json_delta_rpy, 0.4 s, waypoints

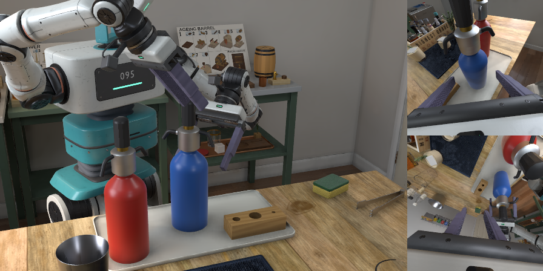R 576 -119 383, 16 59 -79, -99 10 -12, 52. L 450 19 162, 23 -71 -67, -95 -31 0, 124. Base. Camera 1322 -760 700, -69 62 -37, 67 74 0

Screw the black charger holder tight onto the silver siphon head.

{"right": {"position": {"x": -0.4, "y": 0.3, "z": 0.2}, "rotation": {"roll": -0.1, "pitch": 0.0, "yaw": 0.0}}, "left": {"position": {"x": -8.5, "y": 27.5, "z": 26.4}}, "base": {"forward": 0.0, "left": 0.1, "turn_left": 0.0}}
